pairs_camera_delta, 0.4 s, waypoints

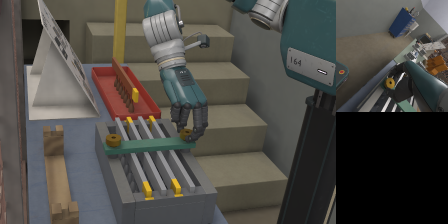R 40 42 918, -10 90 42, 55 40 -73, 25, tips 15 27 124, 24 67 125, 6 66 125, -10 43 56, -22 41 51. Base. Camera 549, 10 -90 -43

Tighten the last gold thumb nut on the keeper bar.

position x=+0 y=-1 z=+3 rotation rx=+2.7 ry=-20.3 rz=-9.0 grip=+6 thumb thumb_x=+0 thumb_y=-4 thumb_z=+0 index index_x=+0 index_y=+4 index_z=+0 middle middle_x=+0 middle_y=+4 middle_z=+0 ring ring_x=+0 ring_y=+0 ring_z=+0 little little_x=+0 little_y=+0 little_z=+0 | base forward=+0 left=+0 turn_left=+0.0
